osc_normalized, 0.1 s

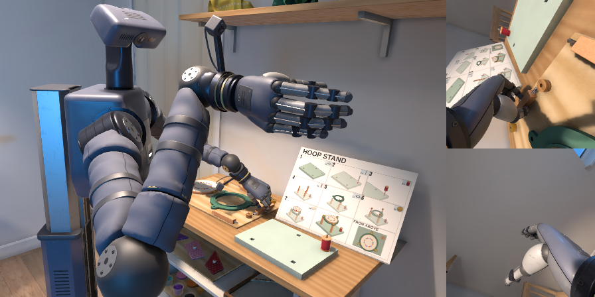R 428 -469 555, 99 -13 0, -13 -99 -7, 96, tips 15 -12 123, 21 106 124, 4 106 125, -13 107 122, -28 104 102. L 530 269 28, 38 32 -87, -64 77 0, 9, tips 15 -30 125, 15 -65 125, 7 -44 74, -10 -40 66, -22 -39 59. Base. Camera 227 -932 600, 11 96 -26, 99 -10 4

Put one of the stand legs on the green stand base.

[0.000, 0.000, 0.000, 0.000, 0.000, 0.000, -1.00, 0.000, 0.000, 0.000, 0.000, 0.000, 0.000, 0.000, 0.000, 0.000, 0.000, 0.000, 0.000, 0.000, 0.000, 0.000, 0.002, 0.003, -0.008, 0.000, 0.000, 0.000, 0.95, 0.000, -0.009, 0.000, 0.003, 0.010, 0.000, 0.000, 0.000, 0.000, 0.000, 0.000, 0.000, 0.000, 0.000, 0.000, 0.000, 0.000, 0.000]
